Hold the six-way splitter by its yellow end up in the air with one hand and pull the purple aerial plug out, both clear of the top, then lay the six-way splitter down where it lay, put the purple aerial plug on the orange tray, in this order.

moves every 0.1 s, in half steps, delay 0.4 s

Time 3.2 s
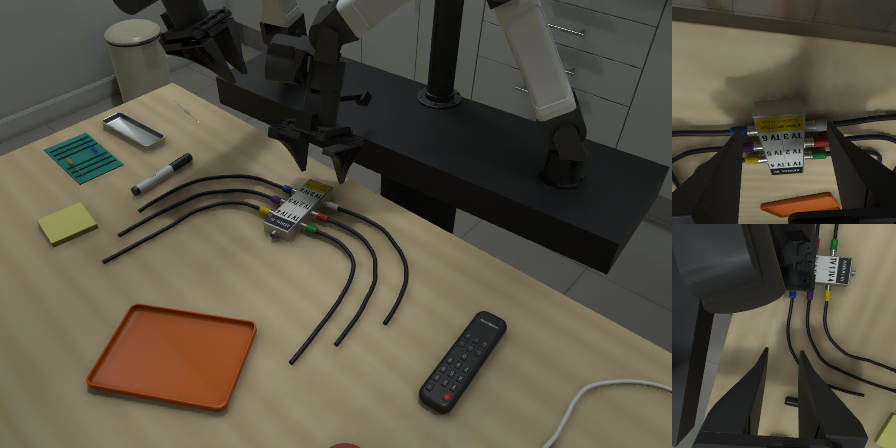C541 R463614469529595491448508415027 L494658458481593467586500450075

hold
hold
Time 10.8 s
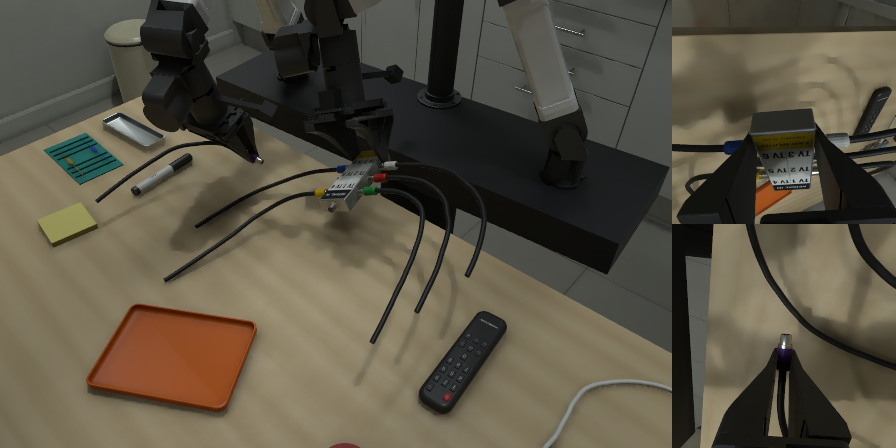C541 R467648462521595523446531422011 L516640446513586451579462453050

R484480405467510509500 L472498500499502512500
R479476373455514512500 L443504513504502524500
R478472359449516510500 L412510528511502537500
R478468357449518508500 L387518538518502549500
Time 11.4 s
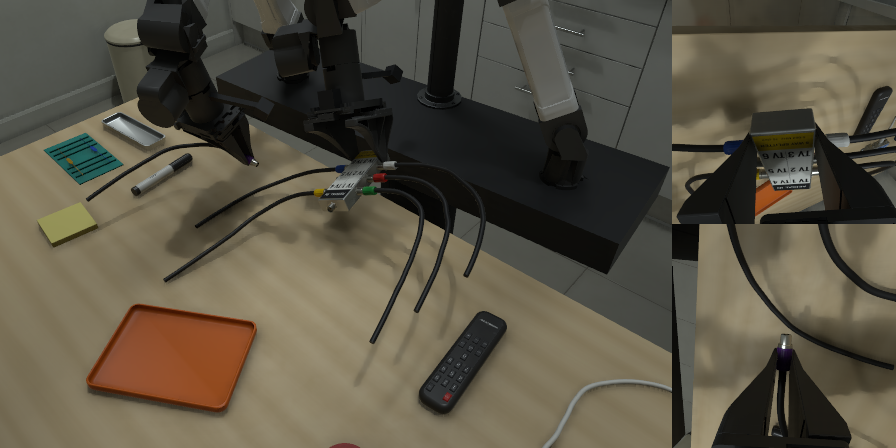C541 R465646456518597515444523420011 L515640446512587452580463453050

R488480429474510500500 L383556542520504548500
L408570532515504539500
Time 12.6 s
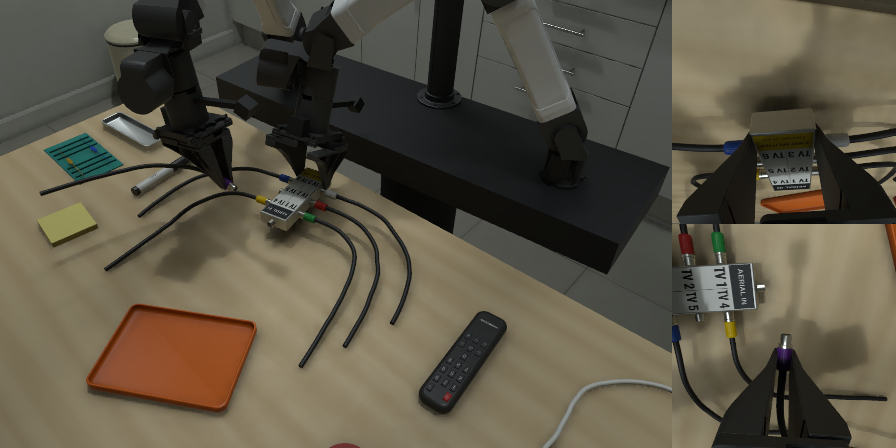C541 R461640431513598484436495423011 L491656456478592467586502449050

L494528501
L494536501
L494538499500502502500
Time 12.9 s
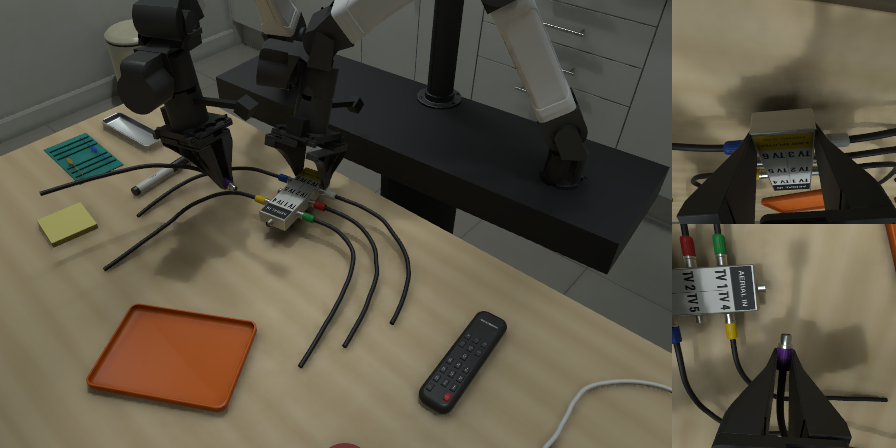C541 R461640431513598484436495423011 L490656456478592467586502449050

L488530499
R501500492 L486520499501502506522
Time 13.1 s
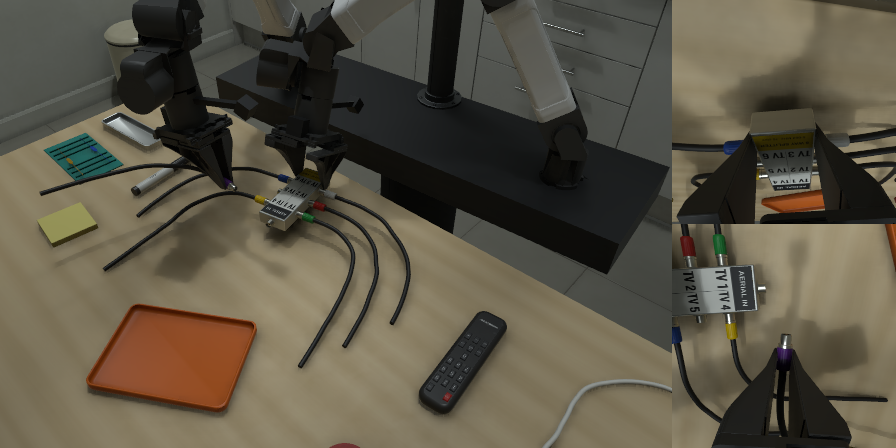C541 R461640431513598484436495423011 L491657456478592467586502449050

R498500478494500499500
R494500458490500501500
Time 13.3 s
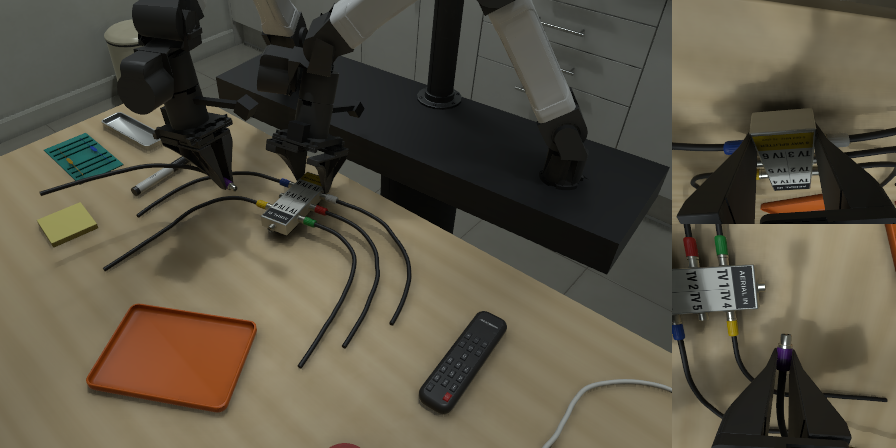C541 R461640431513598484436495423011 L491659456479592467586501449050

R488502427482500504500 L492500501
R481504397474498504500 L496494502498502502500
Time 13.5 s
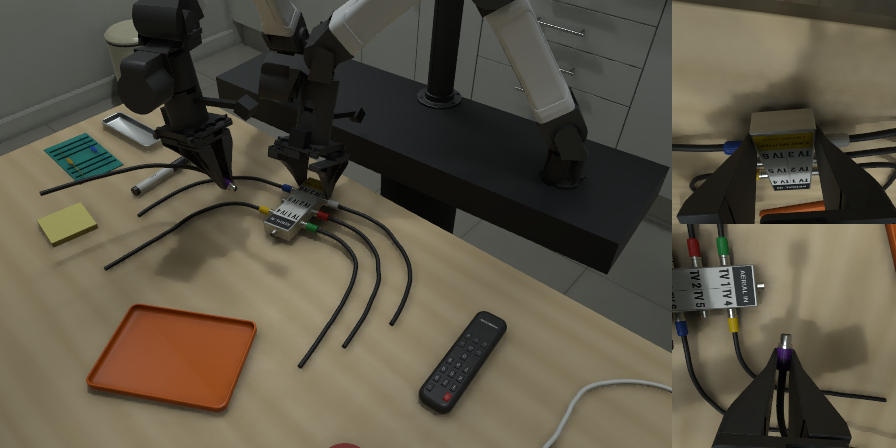C541 R461640431513598483436495423011 L492662456480592467586500449050

R477508373470498507500 L503474510
R474510362466496507500 L511450517
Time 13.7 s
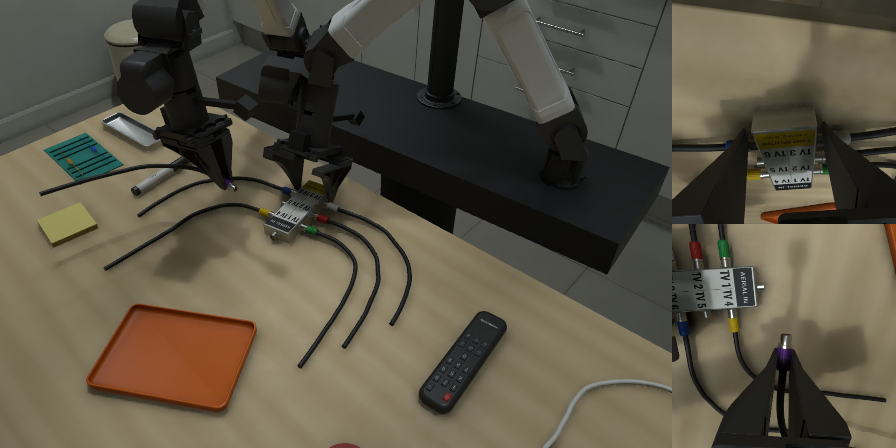C541 R461640431513598483436495423011 L491663456479592467586502449071

R476514356465496509500 L528420520
R478518355464496507500 L549400514
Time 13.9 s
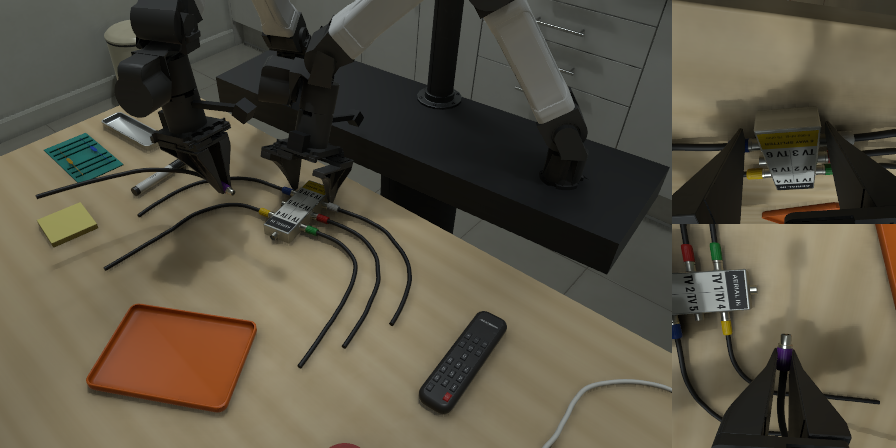C541 R460640426512597480437492423011 L490663456478592468586503449072

R480530359466496507500 L578400495
R480538365466496507500 L602410477
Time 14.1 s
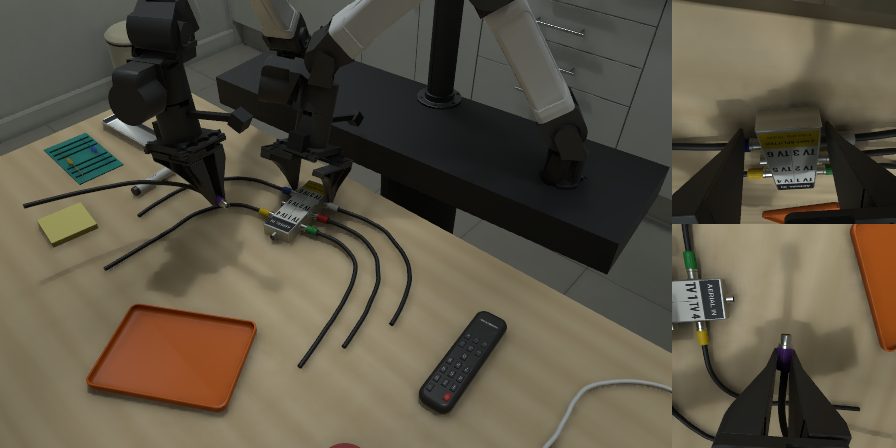C541 R458641417510596474438486423011 L490662457477592468585503448072

R482546381470496507500 L610428467
R483544397474496506500 L600446467
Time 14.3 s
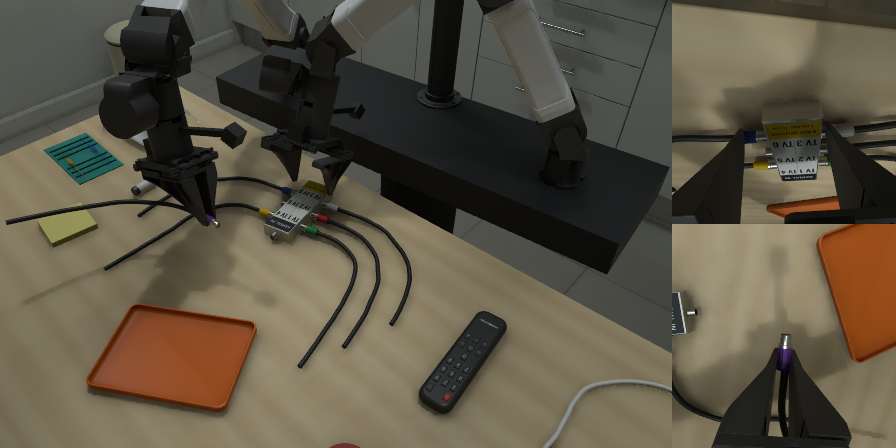C541 R456642410509594468438480424011 L490658459475592468585505447072

R487538417478496504500 L570466474
R493530438484496503500 L543484484
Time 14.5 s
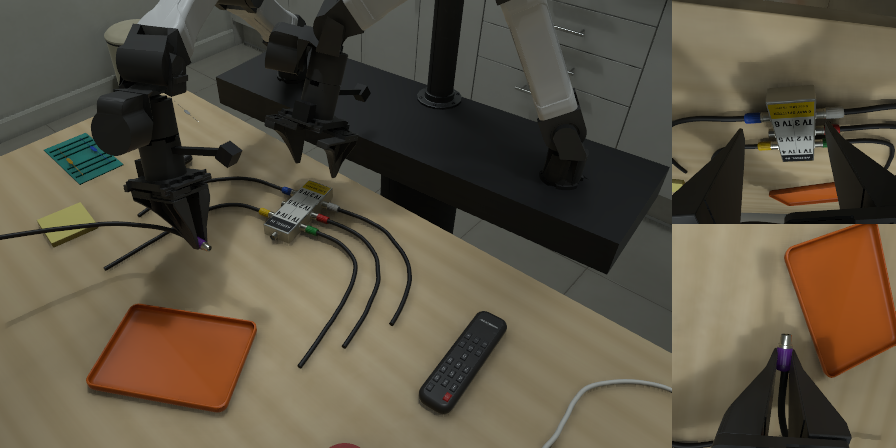C541 R454645397507591459440471425011 L495648460473591469585507447072

R499526466
hold
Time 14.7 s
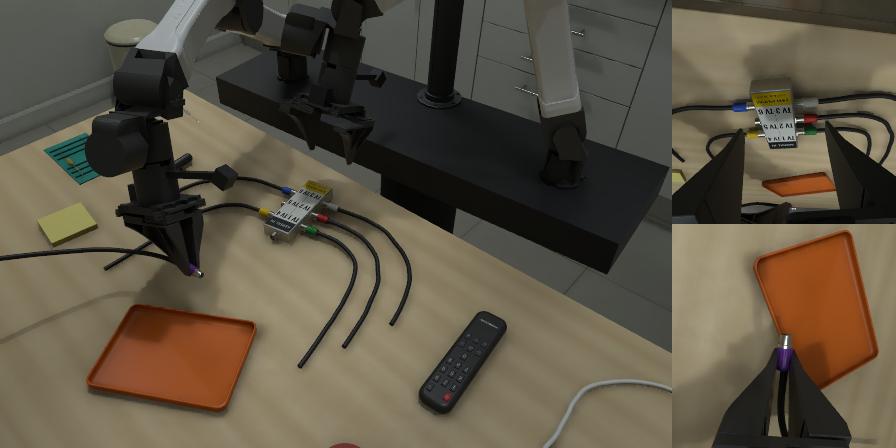C541 R453649388505588453441465427011 L503642457474591468585506448072

L508498495
hold
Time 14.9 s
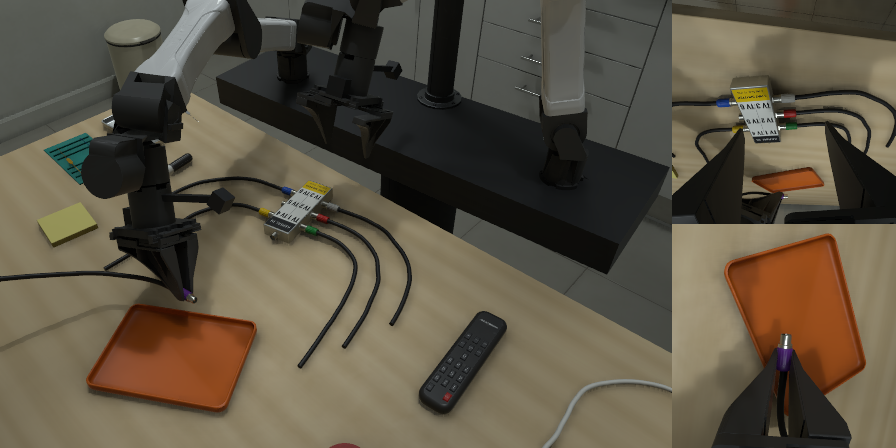C541 R451650382504585448442460429011 L507640456475592468585505448072

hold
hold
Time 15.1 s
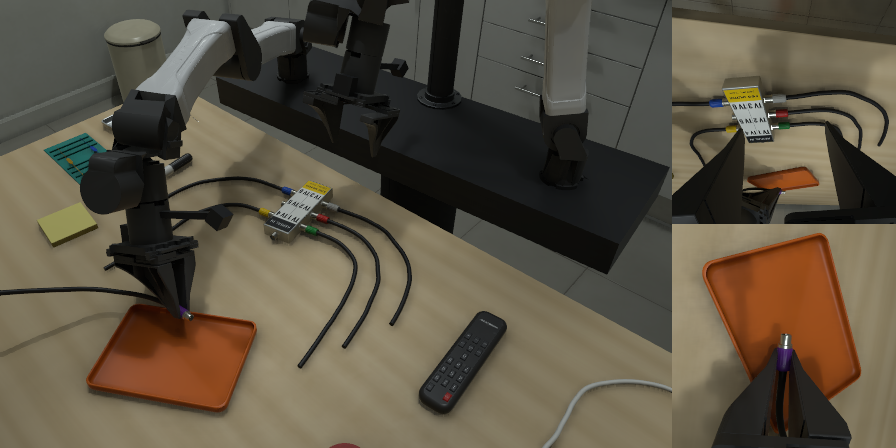C541 R450652378503583444443455431011 L509639456477592468586504449072

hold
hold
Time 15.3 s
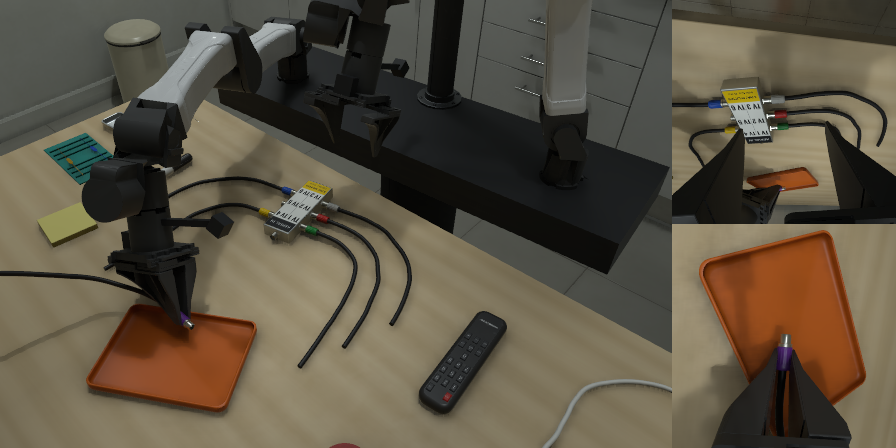C541 R450653377503583444443455431011 L509639456477592468586504449072

R506500499
hold
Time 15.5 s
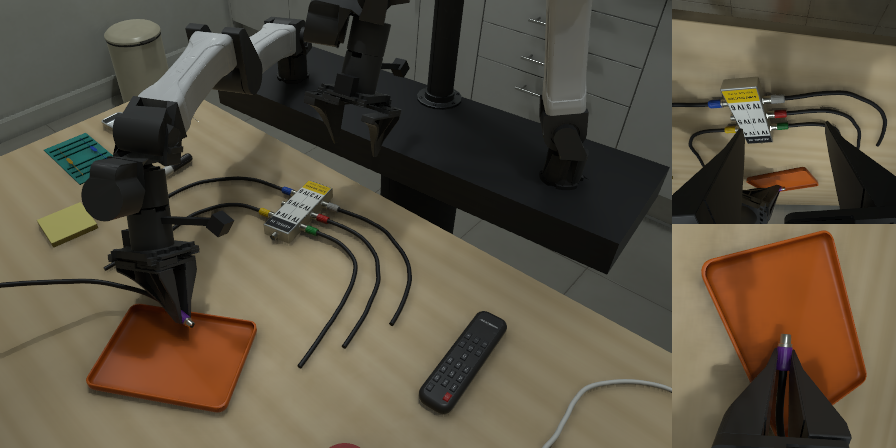C541 R451653378503584445443457430011 L509639456477592468586504449072

hold
hold
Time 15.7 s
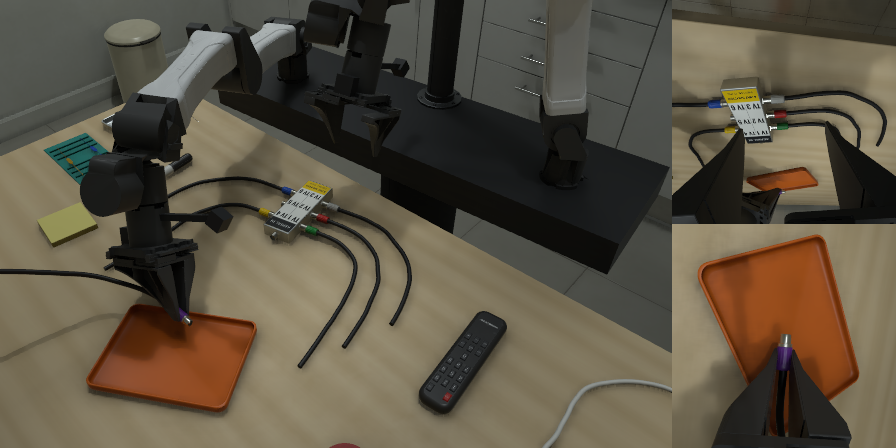C541 R451653378503584445443457430011 L509639456477592468586504449072

hold
R502522498500500500500
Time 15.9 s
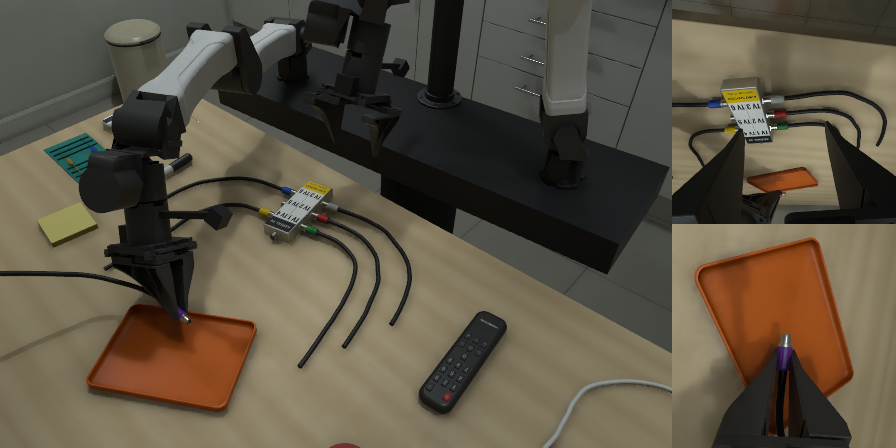C541 R450653377503583445443456431011 L509639456477592468586504449072

R499538492498502502500
R497542488
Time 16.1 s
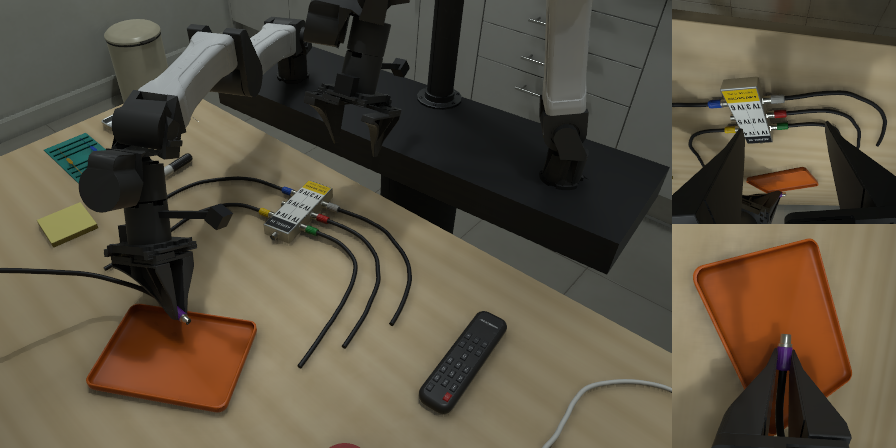C541 R450653377503583445443456431011 L509639456477592468586504449072

R494524480
R492514481
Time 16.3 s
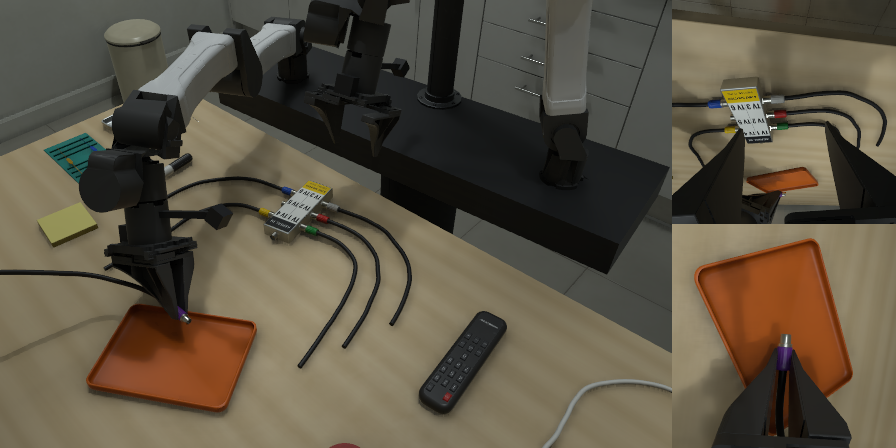C541 R451653378503583445443457431011 L509639455477592468586504449072

R493518487492502503514
hold
